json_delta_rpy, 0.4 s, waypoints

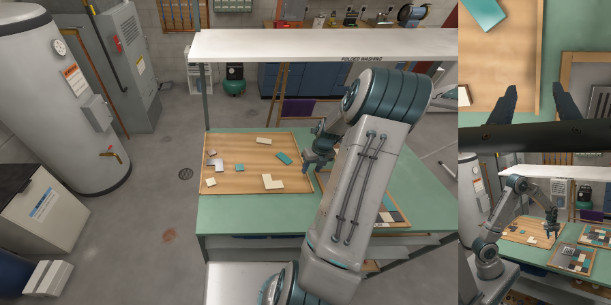R 530 -184 66, 0 0 -100, 14 -99 0, 48. Base. Camera 4 151 717, 69 1 -72, 2 -100 0

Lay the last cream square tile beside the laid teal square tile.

{"arm": {"position": {"x": -13.2, "y": 146.6, "z": 0.4}, "rotation": {"roll": 0.2, "pitch": 0.3, "yaw": 4.4}}, "base": {"forward": 0.2, "left": 0.0, "turn_left": 0.0}}
